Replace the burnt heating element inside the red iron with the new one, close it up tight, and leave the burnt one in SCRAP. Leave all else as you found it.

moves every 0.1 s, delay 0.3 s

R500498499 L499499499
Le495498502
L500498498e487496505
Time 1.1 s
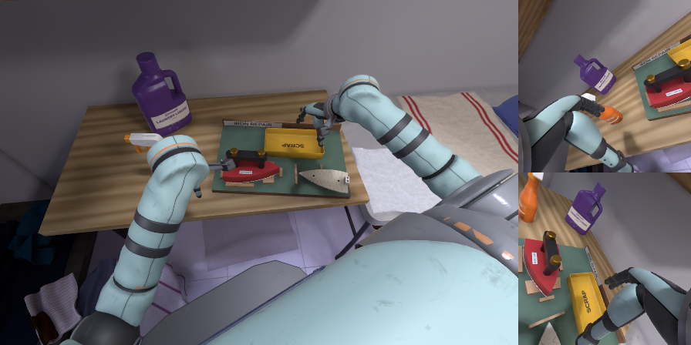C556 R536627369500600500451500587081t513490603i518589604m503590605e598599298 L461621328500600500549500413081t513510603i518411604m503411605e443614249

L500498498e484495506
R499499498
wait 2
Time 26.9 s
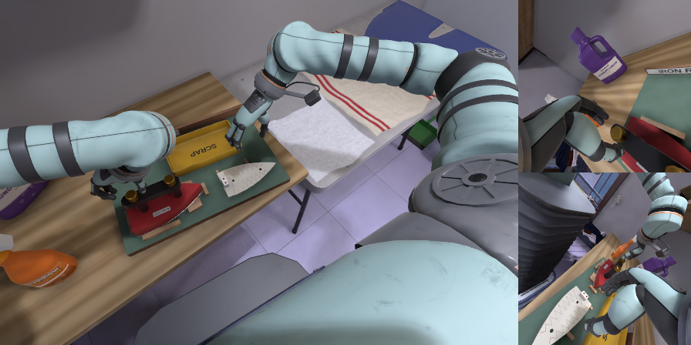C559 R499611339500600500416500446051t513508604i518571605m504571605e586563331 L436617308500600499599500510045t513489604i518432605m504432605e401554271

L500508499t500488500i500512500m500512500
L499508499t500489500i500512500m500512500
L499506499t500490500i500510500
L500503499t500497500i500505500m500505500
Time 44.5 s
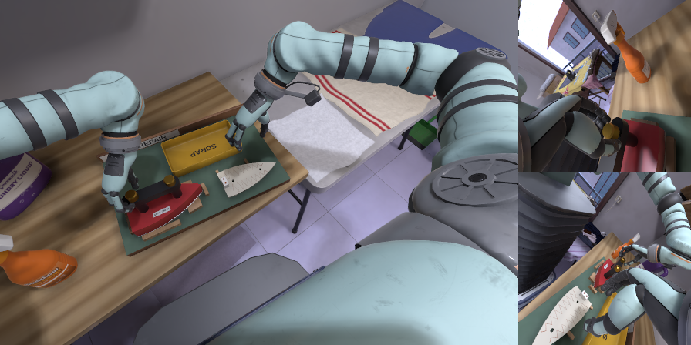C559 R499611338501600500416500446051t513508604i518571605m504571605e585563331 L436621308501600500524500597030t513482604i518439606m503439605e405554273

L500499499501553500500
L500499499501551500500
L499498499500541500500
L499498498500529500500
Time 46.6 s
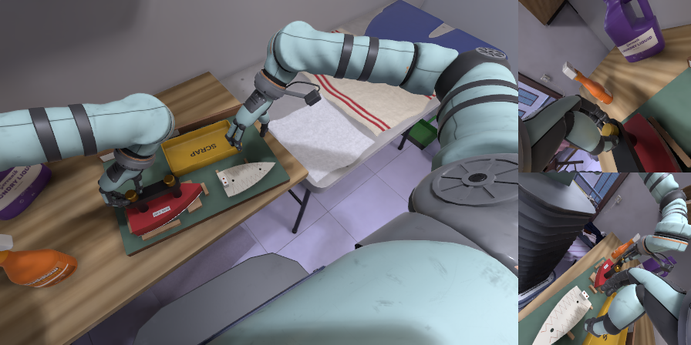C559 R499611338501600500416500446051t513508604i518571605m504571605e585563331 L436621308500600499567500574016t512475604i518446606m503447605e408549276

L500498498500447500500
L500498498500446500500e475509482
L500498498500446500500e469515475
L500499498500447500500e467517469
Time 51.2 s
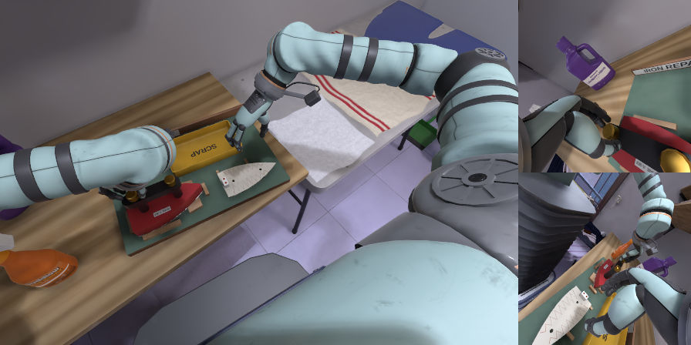C559 R499611339501600500416500446051t513508604i518571605m504571605e586563331 L436621309500600499600500493031t512482604i518439606m504439605e400562268

hold
L499499498t500494500i499507500m500506500
L498499499t500490500m500511500
L498499499500498500500t500495500i500508499m500506500
L499499499500493500500t500501500i500505500m500506500
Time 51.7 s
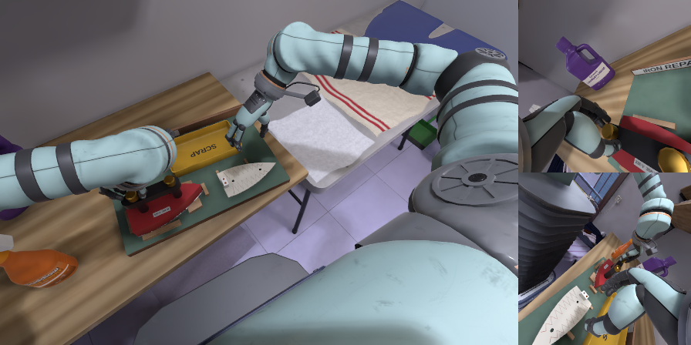C559 R499611339500600500416500446051t513508604i518571605m504571605e585563331 L436621309500600499600500493031t512482604i518439606m504439605e400562268

L499499499500476500500t501496499i500504499m500500499
L499499498500458500500t502489497i500506498m500502498
L500498499500450500500t502483495i499509497m500503498
L500498499500448500500
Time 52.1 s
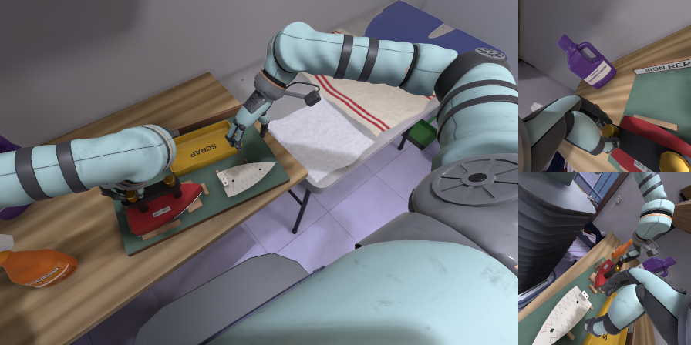C559 R499611339500600500416500446051t513508604i518571605m504571605e585563331 L436621309500600499600500498019t512479605i518447606m504447606e400561269

L499498498500448500500i499510497m500505499
L499498498500449500500
L499498498500449500500m500505498
L500498498500449500500
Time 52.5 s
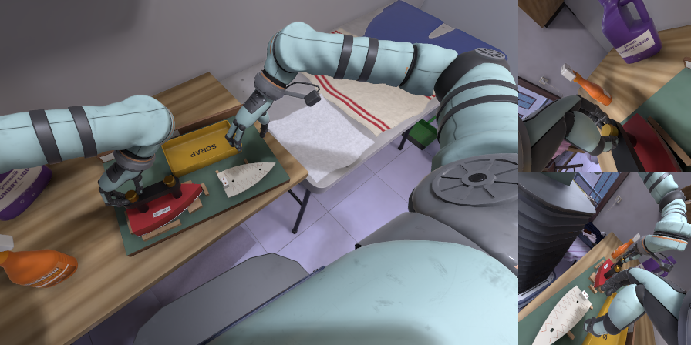C559 R499611339500600500416500446051t513508604i518571605m504571605e585563331 L436622308500600499577500564016t512476604i518447606m504447605e407551275

L500498498500450500500
L500498498500449500500
L500498499501449500500e473511480
L500498499501449500500e468517473
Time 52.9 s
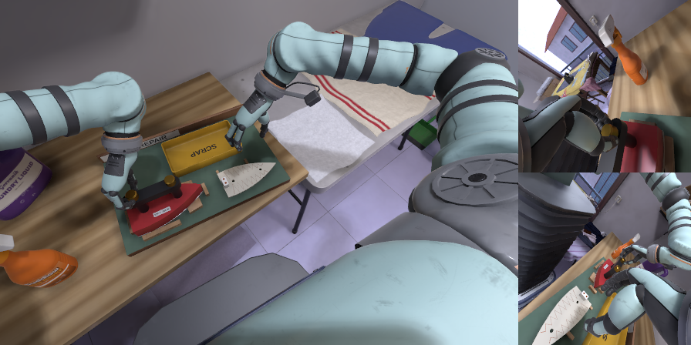C559 R499611339501600500416501446051t513508604i518571605m504571605e586563331 L436621308500600499508501600016t512476604i518448606m504447605e407549275

L500498498500449500500t501489497i499509496
L500498498500449500500t501487496i499510496
L500498499501449500500
L500498499501450500500
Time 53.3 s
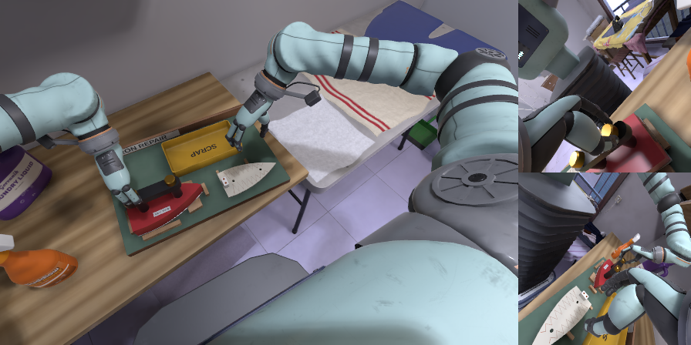C559 R499611339500600500416500446051t513508604i518571605m504571605e586563331 L436621308500600500435500576016t513476604i518448606m504447605e395553266

L500498499501453500500
L499498499501458500500
L499497499501468500500
L500496499501478500500e496484493
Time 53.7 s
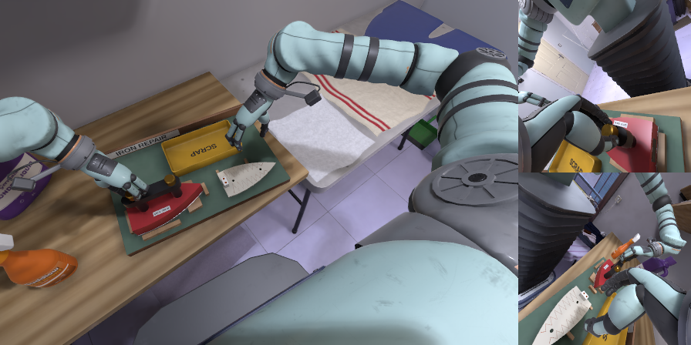C559 R499611339500600500416500446051t513508604i518571605m504571605e586563331 L436621308499600499400499498016t513476604i517447605m504447605e381552249

L500495499500485500500e498485497
L499494498500490500500e499489498
L499494498501495500500e499493498
L500495498
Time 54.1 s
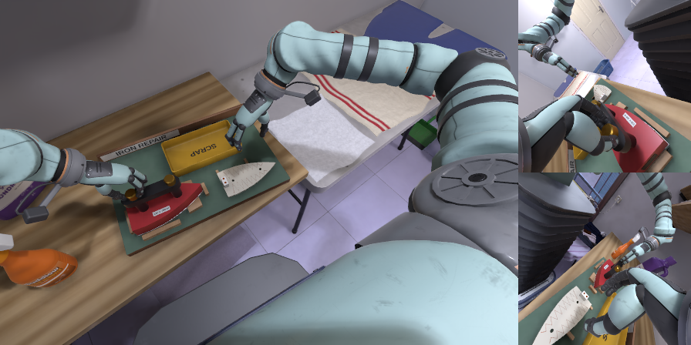C559 R499611339500600500416500446051t513508604i518571605m504571605e585563331 L436621308500600499410500457016t513476604i517447605m504447605e378547245

hold
hold
L500498498t500491497i500509497m500505498
L500500498500502501500t500497499i500503499m500502499
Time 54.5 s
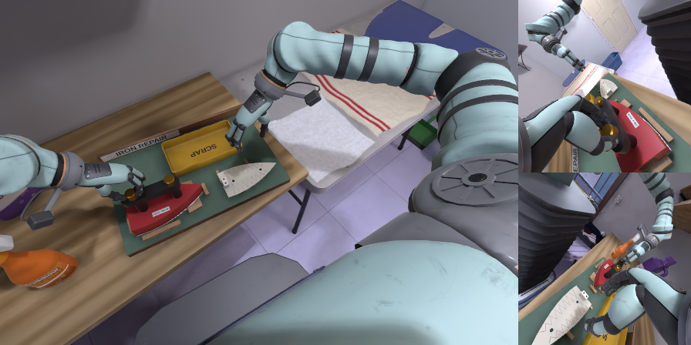C559 R499611338501600500416500446051t513508604i518571605m504571605e586563331 L436621308501600499415501448016t513475604i517447605m503446605e378544244

L500500498500504501500t500501500i500499500m500499500
L500499498500507500500t500501500i500498500m500498500
L499499499500517500500t500501500i500498500m500498500
L499499499500529500500t500502500i500498500m500497500
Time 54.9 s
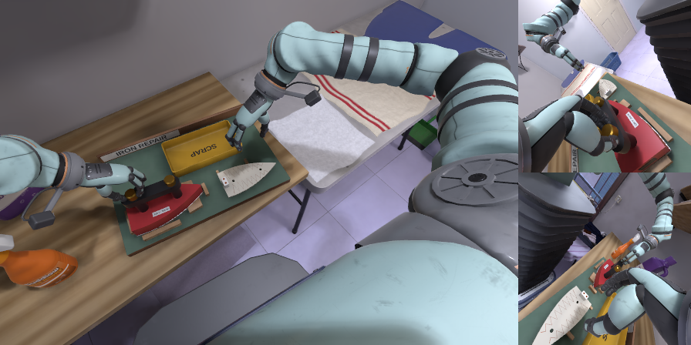C559 R499611339500600500416500446051t513508604i518571605m504571605e586563331 L436621308500600499414500450017t513476604i518447605m503446605e378545245

L500499499500539500500t500505500i500494500m500494500
L500499499500546500500t500504500m500495500e518514527
L500499499500551500500
L501499499500553500500i500499500
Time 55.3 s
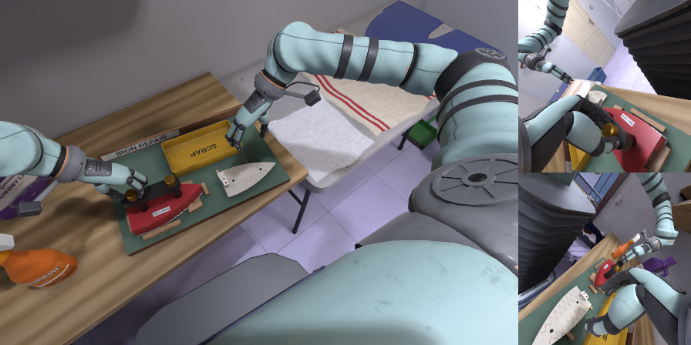C559 R499611339501600500416501446051t513508604i518571605m504571605e586563331 L436621308500600499402500480022t513478604i518443606m503443605e379550246

L501498499500553500500
L500498499501553501500e532497533
L499499499501554501500
L499499498500554502500
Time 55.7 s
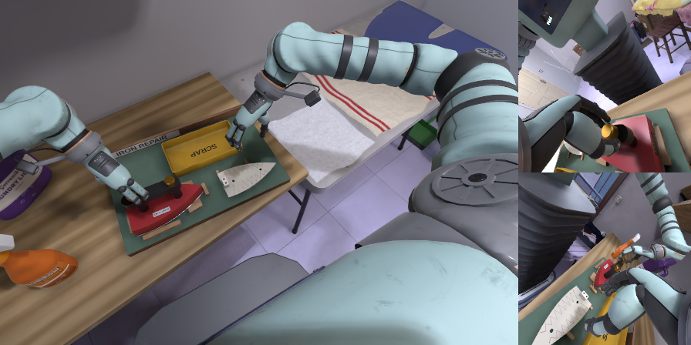C559 R499611339501600500416501446051t513508604i518571605m504571605e586563331 L436621308501600499416501555030t513481604i518439606m503439605e389556259

L500499498500554502500
L499498499501553501500
L499499499501553501500
L499499499501554501500e509499506
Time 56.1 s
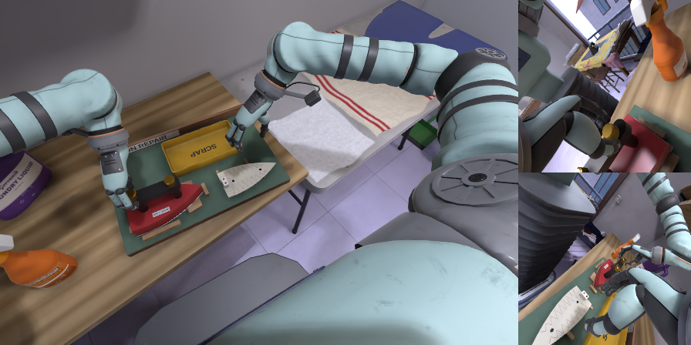C559 R499611338501600500416501446051t513508604i518571605m504571605e586563331 L436621308501600499483501599030t513481604i518439606m503439605e401555271

L499498499501553501500e503495503
L500498499501553501500e498496499
L500499499500553500500
L500499498500551500500
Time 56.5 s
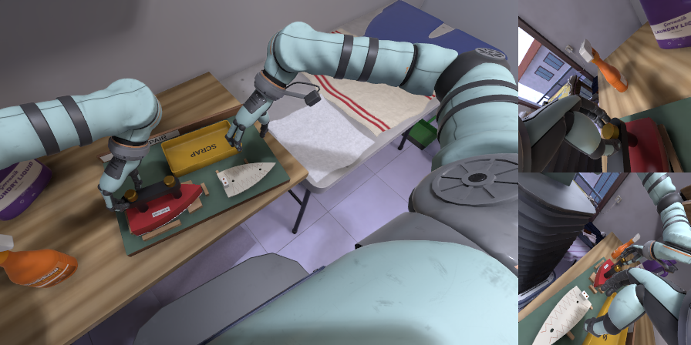C559 R499611338500600500416500446051t513508604i518571605m504571605e585563331 L436621308501600499561500579030t513481604i518439606m503439605e407554274

L500499498501541500500
L499498499501530500500
L500499499500515500500
L500499498500504500500
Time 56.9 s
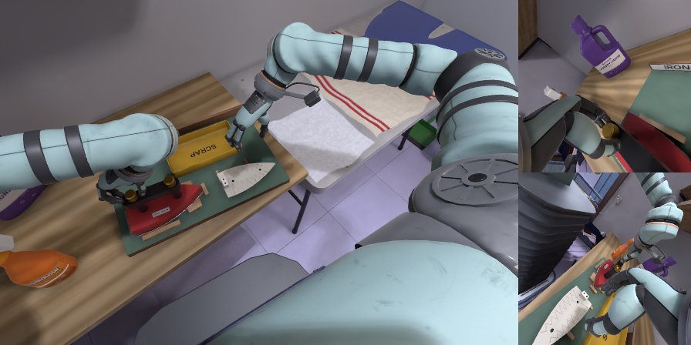C559 R499611339500600500416500446051t513508604i518571605m504571605e585563331 L436621309500600499599500513030t513481604i518439606m503439605e403557271

hold
L500499499
Lt500498501i500504500m500503500
L500499499t500493501i500506500m500509500
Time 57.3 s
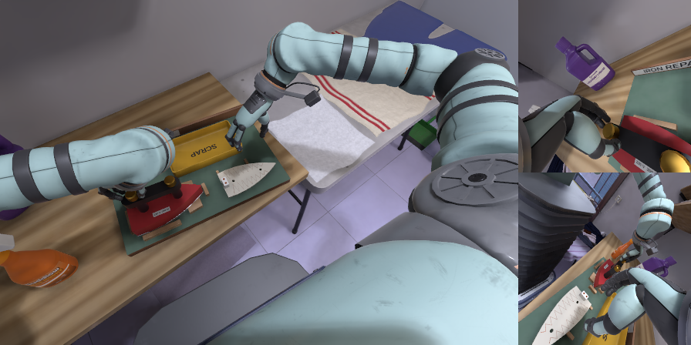C559 R499611339500600500416500446051t513508604i518571605m504571605e585563331 L436621309500600500600500493030t513481604i518439606m503439605e399563268

Lt500491500i500506500m500505500
L500499499500498500500t500495500i500506500m500506500
L500499499500493500500t500499500i500502500m500501500
L500499499500476500500t500494498i500504499m500503499
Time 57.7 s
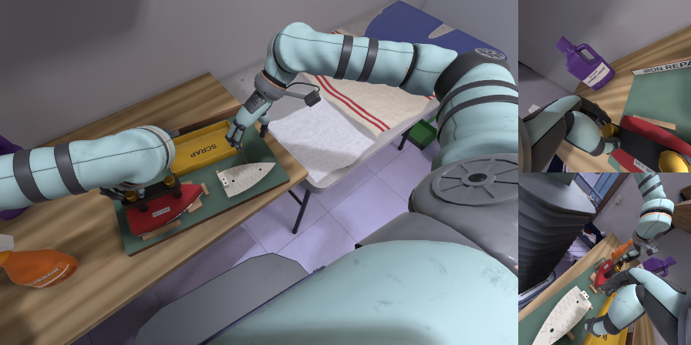C559 R499611339501600500416500446051t513508604i518571605m504571605e585563331 L436621309500600500600499493022t513478605i518443606m503444606e399563268

L500499498500458500500t501488496i500507497m500504498
L500499499500450500500t502485495i499510497m500506498
L500498499500448500500i499509497
L499498498500448500500t501486496i499510497m501506498e509491507
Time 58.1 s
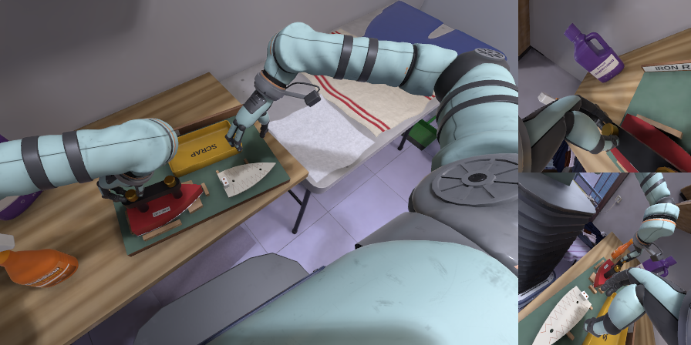C559 R499611339501600500416501446051t513508604i518571605m504571605e586563331 L436622309501600500598500519017t513476605i518446606m503446606e402559271

L499498498500449500500
L499498498500449500500
L500498498500449500500
L500498498500450500500
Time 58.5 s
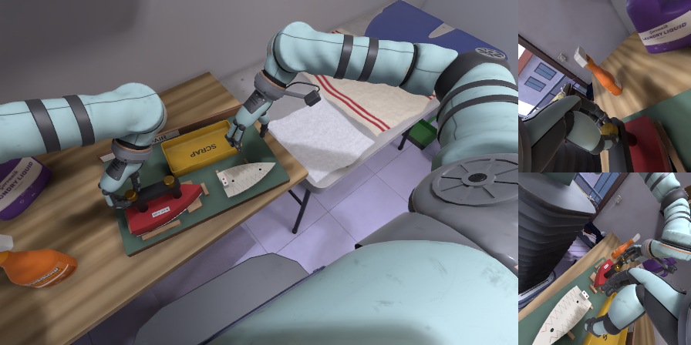C559 R499611338501600500416500446051t513508604i518571605m504571605e585563331 L436621308500600500554500584016t514474604i518446605m503446605e408550276

L500498498500450500500
L500499498500449500500e474510480
L500499498500449499500e469516473
L500499498500449499500
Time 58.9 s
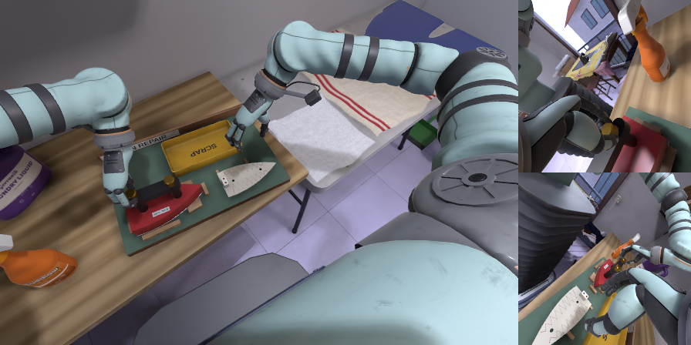C559 R499611338500600500416500446051t513508604i518571605m504571605e586563331 L436621308500600500479500598016t514475604i518446605m504446605e405549274

L500498498500449500500
L501498498500449500500
L501499498501449500500
L501499499501452500500
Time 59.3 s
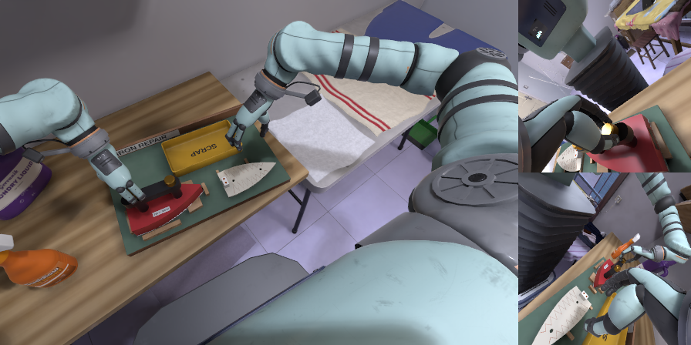C559 R499611338500600500416500446051t513508604i518571605m504571605e586563331 L436621308500600499416500554016t514475604i518446605m504447605e392554263

L501498499500458500500
L501497499500468500500
L501496499501478499500
L501495499501485499500
